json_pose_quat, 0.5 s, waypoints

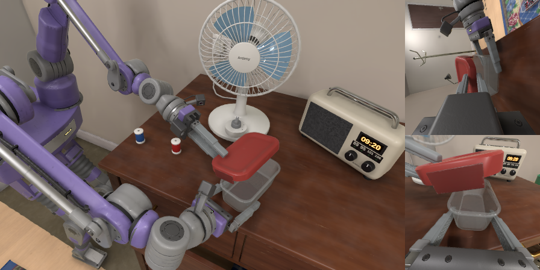R 728 -105 876, 40 85 -34, 90 -43 0, 80. L 665 -76 965, 86 -40 -32, -30 13 -95, 19. Camera 747 -486 1375, -23 73 -64, 95 31 2
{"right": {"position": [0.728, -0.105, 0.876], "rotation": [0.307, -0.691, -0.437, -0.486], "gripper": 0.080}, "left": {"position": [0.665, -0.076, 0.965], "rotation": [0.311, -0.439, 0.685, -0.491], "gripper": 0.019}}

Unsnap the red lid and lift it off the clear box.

{"right": {"position": [0.727, -0.106, 0.875], "rotation": [0.307, -0.691, -0.438, -0.487]}, "left": {"position": [0.722, -0.082, 1.020], "gripper": 0.000}}
